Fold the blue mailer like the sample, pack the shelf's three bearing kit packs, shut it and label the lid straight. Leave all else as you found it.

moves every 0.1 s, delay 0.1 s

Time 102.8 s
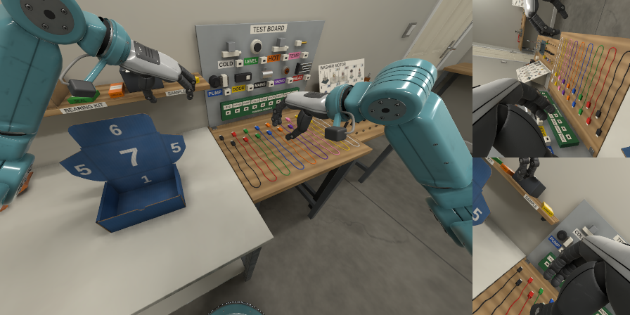C544 R533561338481594529449465579036t515522624i521572625m505572626e607568281 L461543348484583554405502469073t515497624i521410626m504409625e400549289 E500544

B509477435
B508479442
B507482450
B506486460
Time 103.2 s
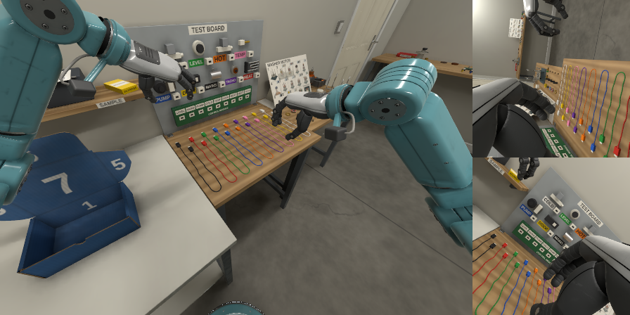C544 R533561338481594529449465579036t515522624i521572625m505572626e607568281 L461543348484583554405502468073t515497624i521410626m504409625e400549289 E500544

B505489470
B503493481
hold
hold
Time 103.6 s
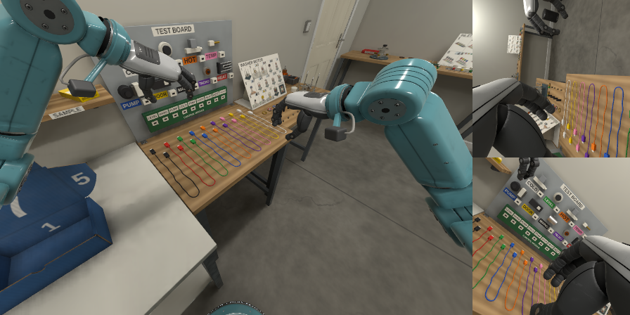C544 R533561338481594529449465579036t515522624i521572625m505572626e607568281 L461543348484583554405502468073t515497624i521410626m504409625e400549289 E500544

hold
hold
hold
hold
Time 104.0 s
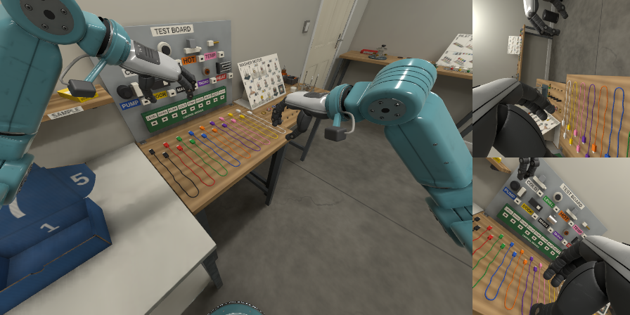C544 R533561338481594529449465579036t515522624i521572625m505572626e607568281 L461543348484583554405502469073t515497624i521410626m504409625e400550289 E500544

hold
E502500
E517497
E545492
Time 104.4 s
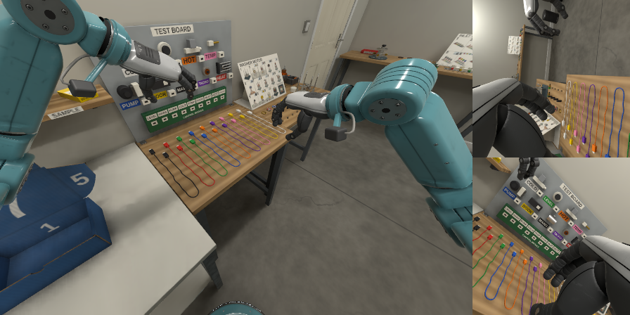C544 R534561338481594529449465579036t515522624i521572625m505572626e608568280 L461543348485583554405502469073t515497624i521410626m504409625e400550290 E500544

E579485
E608480
E627476
E632475
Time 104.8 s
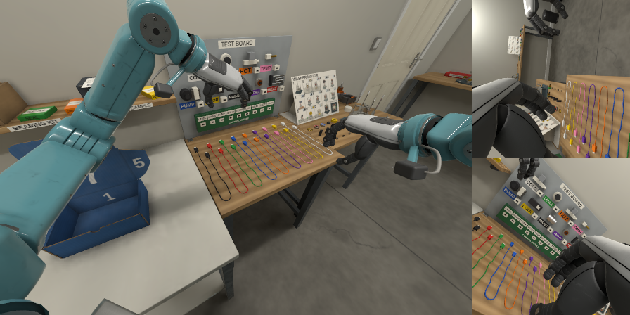C540 R570562320492594534479465592036t515522624i521572625m505572626e619570240 L505544354504583556400502503073t515497624i521410626m504409625e428551320 E520540

E623477
E600482
E565488
hold
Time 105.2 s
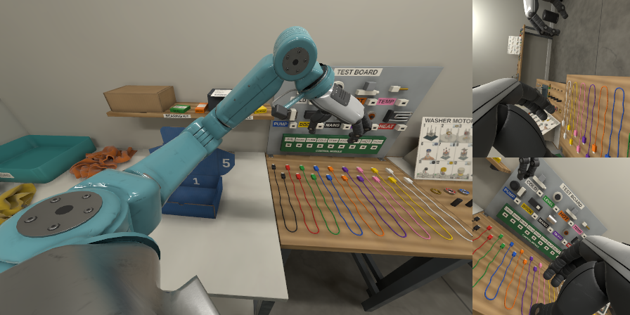C535 R606564274510594533527465590036t515522624i521572625m505572626e610572181 L566546336531583547415502552073t515497624i521410626m504409625e483553344 E550535

hold
hold
hold
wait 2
L493500525500491500500
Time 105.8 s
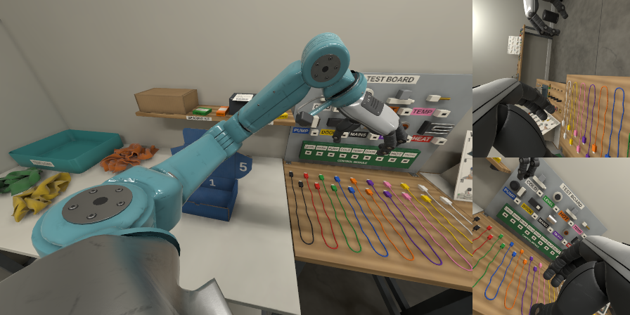C534 R609565266512594532534465588036t515522624i521572625m505572626e606572172 L574547330534583544419502558073t515497624i521410626m504409625e491553345 E554534

L485499551499482500500i500499500m500499500
L481499563499478500500
L481499562499478501500
L482499561499478501500
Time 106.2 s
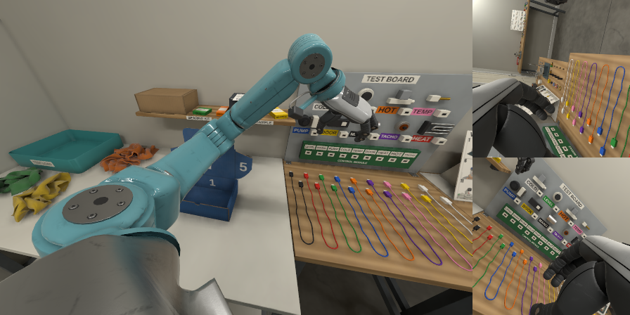C534 R609565266512594532534465588036t515522624i521572625m505572626e606572172 L569546348524583550408503540074t515498624i522409626m504409625e485553347 E554534

L483499562500478500500t500501500
L482499563500478500500
L482499562500478500500i500499500m500499500
L483499562500480500500
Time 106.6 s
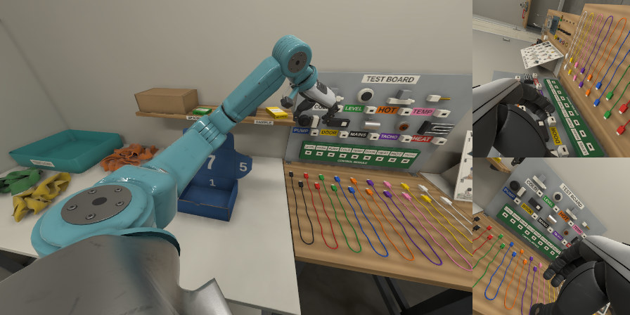C534 R609565266512594532534465588036t515522624i521572625m505572626e606572172 L561546375507584553400502509075t515498624i522409626m504409625e480551349 E554534

L484499562500483500500
L485500563500487500500
L486501562501492501500
L489501553501496500500
